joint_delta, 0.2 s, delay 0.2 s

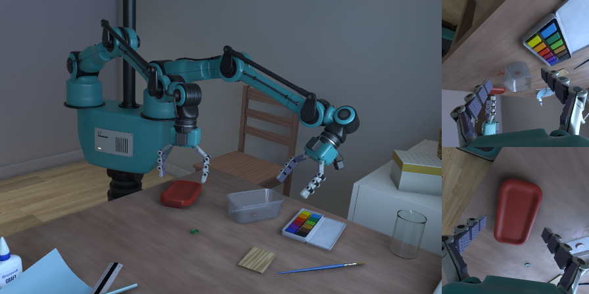R joints -57 69 109 -2 88 51, 453 444 56, 6 1 -100, -9 100 0, 116. L joints 69 77 108 38 107 -111, 412 765 76, 44 -49 -76, 74 67 0, 106. Torso joints 98. Camera 1529 848 543, -92 -25 -31, -28 96 7

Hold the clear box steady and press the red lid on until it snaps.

R500541537500501504500 L469505592507481525500
